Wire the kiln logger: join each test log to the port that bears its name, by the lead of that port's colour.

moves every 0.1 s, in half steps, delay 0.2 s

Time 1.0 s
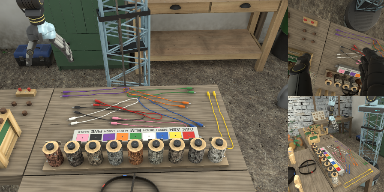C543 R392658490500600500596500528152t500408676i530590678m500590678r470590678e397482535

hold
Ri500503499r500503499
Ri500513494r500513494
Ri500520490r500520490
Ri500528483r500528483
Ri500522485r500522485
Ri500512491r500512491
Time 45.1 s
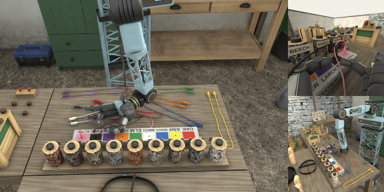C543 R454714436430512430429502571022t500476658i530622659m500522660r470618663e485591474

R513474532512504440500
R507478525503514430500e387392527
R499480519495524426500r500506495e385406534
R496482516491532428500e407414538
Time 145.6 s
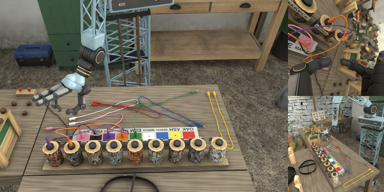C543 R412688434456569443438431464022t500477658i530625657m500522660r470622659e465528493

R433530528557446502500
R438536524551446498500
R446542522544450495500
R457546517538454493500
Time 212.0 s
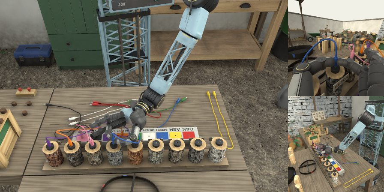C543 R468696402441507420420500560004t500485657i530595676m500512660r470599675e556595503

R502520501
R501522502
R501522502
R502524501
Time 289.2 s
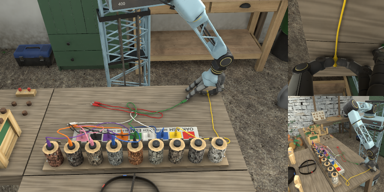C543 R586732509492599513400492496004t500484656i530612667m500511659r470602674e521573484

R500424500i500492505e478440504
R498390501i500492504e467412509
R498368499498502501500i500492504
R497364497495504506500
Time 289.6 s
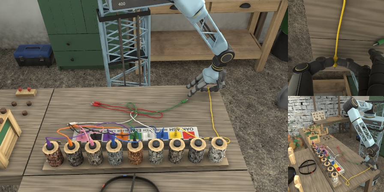C543 R586724509493599513400493496004t500484656i530603672m500511659r470603673e519566485

R490366488487506512500e480398533
R480374475478510519500e497396547
R465390452467514524500e517396560
R453410430460516526500
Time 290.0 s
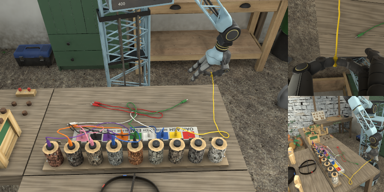C543 R585699508491599510400491498004t500484656i530596676m500511659r470603673e513543490

R439440413454518528500
R430468402452518527500
R426490397451516525500
R426502395448516523500
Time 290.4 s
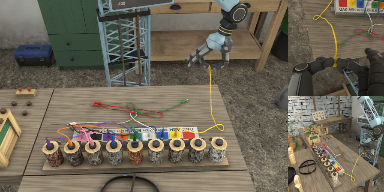C543 R576678496475596487404477513004t500484656i530596676m500511659r470603673e517524502

R425508393445514520500
R425508393445512518500
R425510393444510516500
R425510393444510516500e546564487
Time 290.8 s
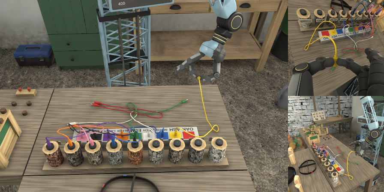C543 R560676474457581460411469534004t500484656i530596676m500511659r470603673e527524507

R423510393442508515500
R423512393441504513500
R423512393443502512500
R423514391445500510500
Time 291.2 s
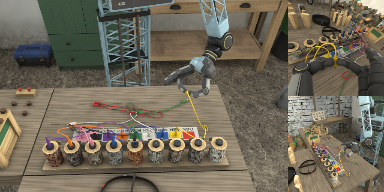C543 R542678447444551435419478554004t500484656i530596676m500511659r470603673e536536505

R422518389452498508500
R421524392460498507500
R427534400474498505500
R437546414487498504500t500520488i500499500m500469477
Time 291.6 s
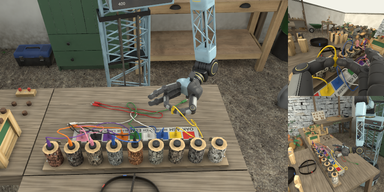C543 R525680424440520422420495560004t500484656i530596676m500511659r470603673e540555498

R456544442494498502500
R474536468
R490520486
hold
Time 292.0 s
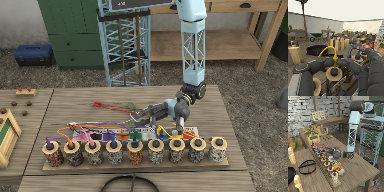C543 R512688406440508421420500560003t500484657i530594676m500511660r470603673e536572491

hold
hold
R500502500
R500506500
R502510499
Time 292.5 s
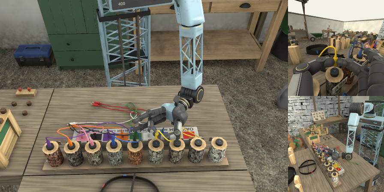C543 R511691404440508420420500560003t500484657i530594676m500511660r470603673e535575491

R502510499
R499510498
R496510495
R496510495
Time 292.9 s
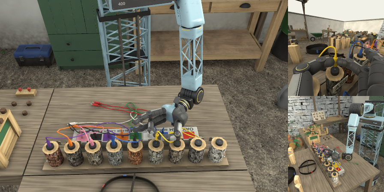C543 R511692404440508420420500560003t500484657i530594676m500511660r470603673e536576490

R499510498
R501508502
R502508501
R502510501
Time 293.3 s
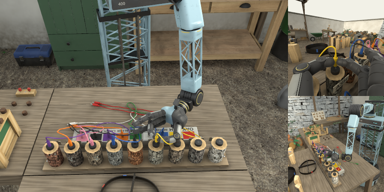C543 R511694403440508420420500560003t500484657i530594676m500511660r470603673e535579490

R502512501
R502514501t500520487m500467475
R502514501
R502518501
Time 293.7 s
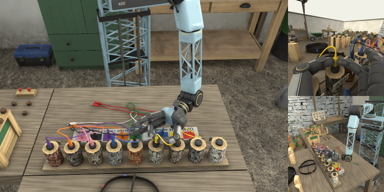C543 R511696403440508420420500560003t500484657i530594676m500511660r470603673e536580490

R501522502
R501522502
R502522501
R502528501
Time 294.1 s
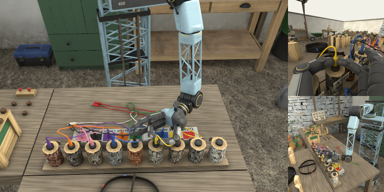C543 R511698403440507420420500560003t500485657i530594676m500511660r470603673e536582490

R501502498500500500500
R502500499
R502502499500500500500
hold
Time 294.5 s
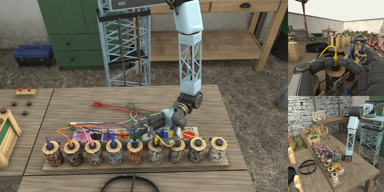C543 R511698403440508420420501560003t500485657i530594676m500511660r470603673e535582490

hold
hold
R502500501
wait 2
Rt500520487r500504498
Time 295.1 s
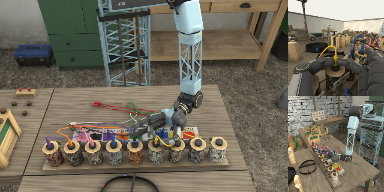C543 R511698403440508420420500560003t500485657i530594676m500511660r470603673e535582490

R502498501t500516489i500505498m500472479
Rt500505496i500517491m500488491r500512492
Rt500494499i500523486m500505498r500516488
Rt500492501i500521486m500510500r500513490
Rt500491502i500516488m500511500r500510492
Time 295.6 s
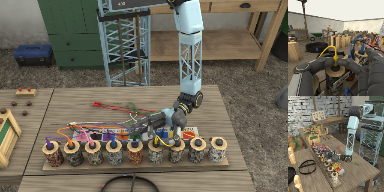C543 R511698403440508420420500560004t500485657i530600673m500512661r470607671e535582490

Rt500494501i500508494r500509492
R499500502i500505496m500503500r500510491
Rt500498500r500510490
Rm500499500r500510489
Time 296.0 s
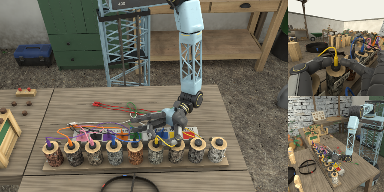C543 R511697403440508420420500560022t500477658i530623658m500522660r470620661e536581490

Rr500509490
Rt500499501r500507492
R501500502r500505493
R508498512r500504494
R518494526r500504494
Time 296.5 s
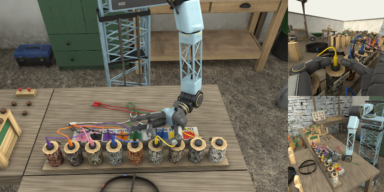C543 R511697404440508420420501560023t500475658i530625657m500522660r470626655e536581490

R538488553t500501500r500504493
R557484581r500501499
R566486604508500491500r500499501
R563496615519502480500
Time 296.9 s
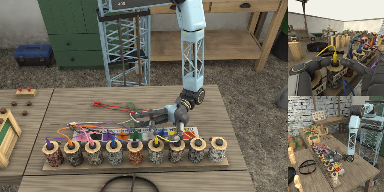C543 R515696410441508420420501560024t500475658i530625657m500522660r470626655e538579492

R553500612530504466500r500501499
R545506604541506455500t500501500
R539508599549510446500
R537512600552510443500
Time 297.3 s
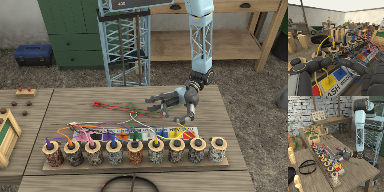C543 R528695433443526422420504560023t500476658i530625657m500522660r470623658e542565496

R537516600555512444500
R537518600557514446500
R536518596557514446500
R531518593556514448500
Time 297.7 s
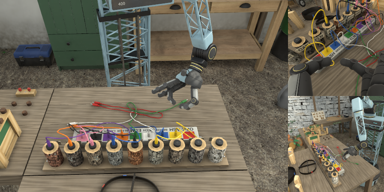C543 R536698452455566440427511567022t500476658i530625657m500522660r470623658e523543494

R530522589555514453500
R530526583554514457500e394514471
R529532579551514460500e412528471
R529548573541512467500e434554465
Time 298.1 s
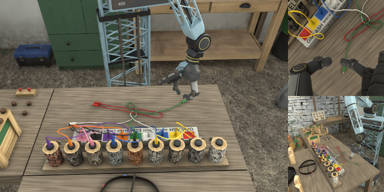C543 R545704477483597480439506579022t500476658i530625657m500522660r470623658e499536490

R527562565530508475500e449580461
R516560541518504484500e470572469
R504544515508502493500e489548482
R501524502e495524491
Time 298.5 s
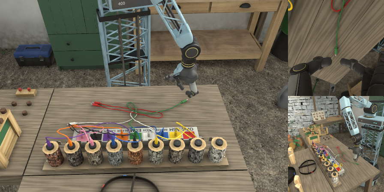C543 R551712491503600507446496584022t500476658i530625657m500522660r470623658e487546483

Re497508497
hold
hold
R497510497
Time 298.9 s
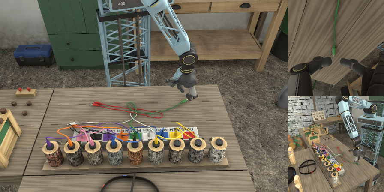C543 R553720495508599513447493584022t500476658i530625657m500522660r470623658e486553481

R494522493
R494534493500498500500
R496542493
R498542494
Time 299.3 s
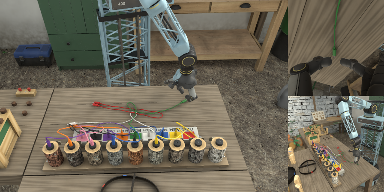C543 R552721494508599513447493584022t500476658i530625657m500522660r470623658e486555480

R499538496
R498526499500500500500
R498516501
hold
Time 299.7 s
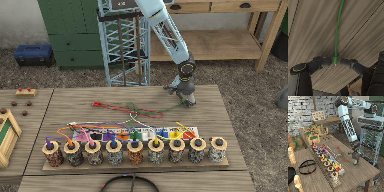C543 R551731493508599513446493584022t500476658i530625657m500522660r470623658e488562478

Rt500499501
hold
hold
Rt500502501m500497500r500501499
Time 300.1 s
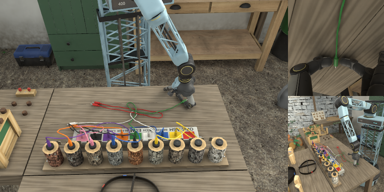C543 R551732493508599513446494584021t500477657i530625657m500522660r470623658e489563478

Rt500503501m500495500
hold
R499504502t500503501m500495500r500502498
Rm500495500
Rt500502501m500495500
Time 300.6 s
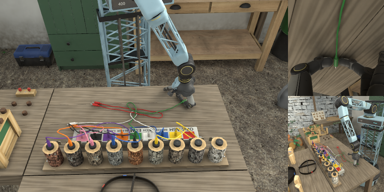C543 R551732493508599513446494584015t500479656i530625657m500518660r470623659e489563478

Rt500503501m500495500
Rt500503501m500500501
Rt500502499i500498501m500494497r500502498
Rt500509495i500494505m500482489r500499501
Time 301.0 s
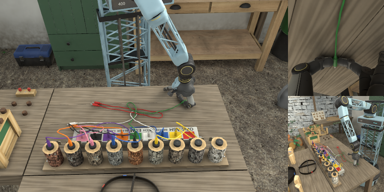C543 R551732493508599513446494584008t500481657i530625657m500513660r470622659e489563478

Rt500516490i500493506m500472479r500495504
Rt500517489i500492506m500471478r500492506
Rt500519489i500492506m500470478r500491507
Ri500492506m500471479r500492506
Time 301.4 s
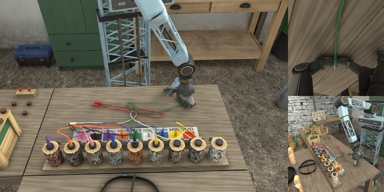C543 R551732493508599513446493584004t500483656i530620661m500511659r470620661e489563478

Ri500492505r500492505
Ri500492505r500495503
Ri500492505m500470478r500496502
Ri500492505r500494503
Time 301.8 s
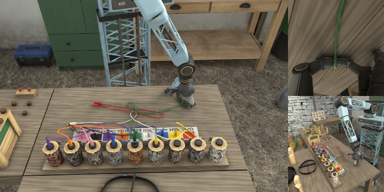C543 R551732493508599513446493584004t500483656i530615665m500510659r470611668e488563478

hold
R500494500i500492505r500494503
R500478500i500492505r500494503
R502446499i500492505r500494503
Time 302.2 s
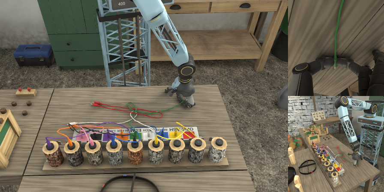C543 R551732493507599514446492584004t500483656i530612666m500511659r470603672e488564478

R500408500i500492505r500495502
R500380500498498501500i500492504
R500368500495498504500i500492504
R500368494485496513500e494388550
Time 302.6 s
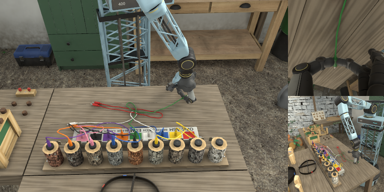C543 R551724493508599513446493584004t500484656i530604671m500511659r470597675e484554480

R500372485471492523500e506404548
R498386465460488533500e527422544
R492402438453486539500e569428551
R490426415452486541500e599446548
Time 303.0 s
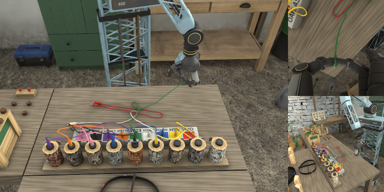C543 R551693491499600501443499582004t500484656i530596676m500511659r470595676e482531490

R490452401450486544500e608480533
R486478387451488546500
R483498384451488546500
R482508382451488547500
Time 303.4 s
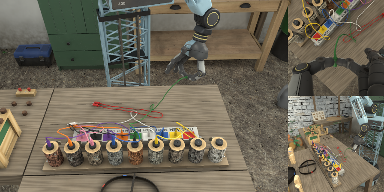C543 R548677474474590466434509574004t500484656i530595676m500511659r470595676e498520499

R483512384449490548500
R483514384451492548500
R483518386454492549500
R480520387455494546500
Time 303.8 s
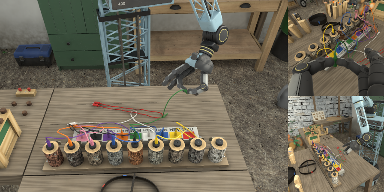C543 R544677451454566440426509567004t500484656i530595676m500511659r470595676e520533498

R477526384460494541500
R473532387468496534500
R470544398480496523500
R472548419489496512500
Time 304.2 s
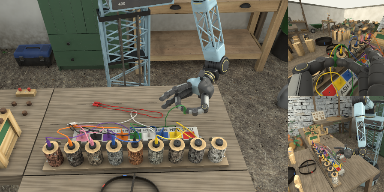C543 R539680423441522422421503561004t500484656i530595676m500511659r470595676e537558495

R477542448
R484530475498498501500t500520489m500469477
R491516492
hold
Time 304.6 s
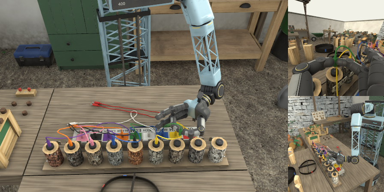C543 R533689405440508420420500560004t500484656i530595676m500511659r470595676e538577492

hold
Rt500520487m500467475
R500502500
R502506499
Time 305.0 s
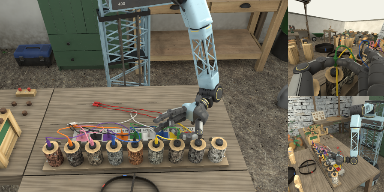C543 R532691404441508420420500559003t500484657i530595676m500511660r470595676e538579491

R501510498
R501510498
R497510497
R496510495
